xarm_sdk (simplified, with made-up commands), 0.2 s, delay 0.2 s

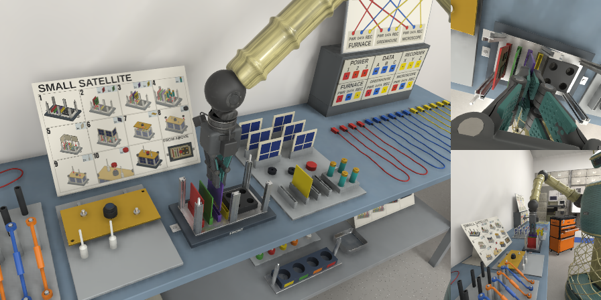R 707 -19 941, 0 0 -100, -46 -89 0, 2. Camera 333 580 1518, 42 -70 -57, -82 -56 9
arm.set_servo_cartesian([707.3, -19.4, 940.6, -179.7, -0.1, -27.2])
arm.set_gripper_position(15)

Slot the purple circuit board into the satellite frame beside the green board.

arm.set_servo_cartesian([707.3, -19.4, 938.5, -179.8, 0.0, -27.1])
arm.set_gripper_position(0)
